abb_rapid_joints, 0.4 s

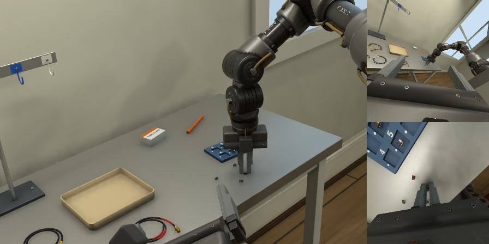R joints -45 103 10 112 -53 -4 26, 327 -557 13, 0 0 -100, -100 -2 0, 9. L joints 45 37 -32 132 -46 1 -76, 432 30 323, 13 -99 -7, -90 -15 40, 110. Torso joints 763. Camera 370 484 684, 10 -89 -45, -99 -7 -7
T_ROB_R: MoveAbsJ [-45.2,102.9,9.8,112.2,-53.4,-4.3,26.1], vmax, fine, tool0;
T_ROB_R: g_MoveTo 8.8;
T_ROB_L: MoveAbsJ [44.9,36.7,-31.7,132.2,-46.4,1.2,-76.1], vmax, fine, tool0;
T_ROB_L: g_MoveTo 110.0;
Set_torso [763.3];

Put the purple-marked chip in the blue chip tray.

T_ROB_R: MoveAbsJ [-33.9,100.5,5.6,112.8,-61.0,-5.1,21.3], vmax, fine, tool0;
T_ROB_R: g_MoveTo 6.1;
